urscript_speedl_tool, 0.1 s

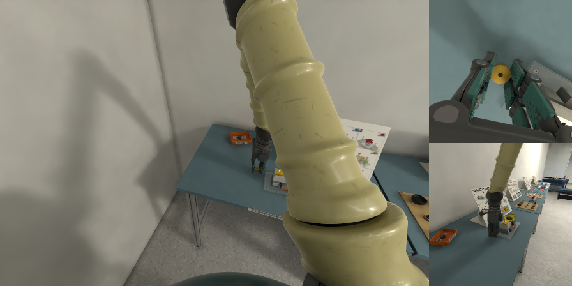R 216 643 596, 0 100 1, 99 0 -10, 24. Base. Camera 697, 0 63 78, 100 0 0

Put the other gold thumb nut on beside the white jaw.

speedl(in_tool([-0.057, 0.073, -0.134, -0.04, 0.01, -1.66]), a=5)
rq_move(211)
set_base([0.000, 0.000, 0.00])
